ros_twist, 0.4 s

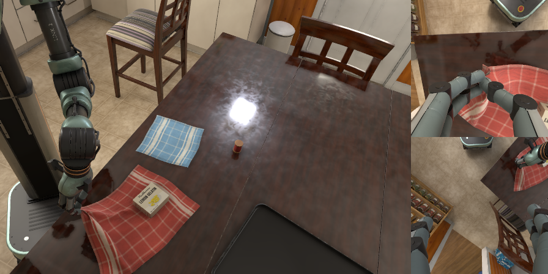R 623 11 1449, 0 0 -100, 0 100 0, 126, tips 0 -75 146, 12 74 147, -12 74 147. L 512 225 1030, 8 -21 -97, -64 74 -22, 0, tips 0 8 146, 12 -1 146, -12 -3 147. Camera 989 332 1812, -59 30 -75, 34 93 11

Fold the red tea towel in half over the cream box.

right_twist: {linear: {x: 0.001, y: 0.000, z: 0.000}, angular: {x: 0.00, y: 0.00, z: 0.00}}
right_gripper: {position: 0.126}
right_thumb: {thumb_x: 0.000, thumb_y: 0.000, thumb_z: 0.000}
right_index: {index_x: 0.000, index_y: 0.000, index_z: 0.000}
right_middle: {middle_x: 0.000, middle_y: 0.000, middle_z: 0.000}
left_twist: {linear: {x: -0.082, y: 0.160, z: 0.085}, angular: {x: -0.22, y: -0.19, z: -0.03}}
left_gripper: {position: 0.000}
left_thumb: {thumb_x: 0.000, thumb_y: 0.000, thumb_z: 0.000}
left_index: {index_x: 0.000, index_y: 0.000, index_z: 0.000}
left_middle: {middle_x: 0.000, middle_y: 0.000, middle_z: 0.000}
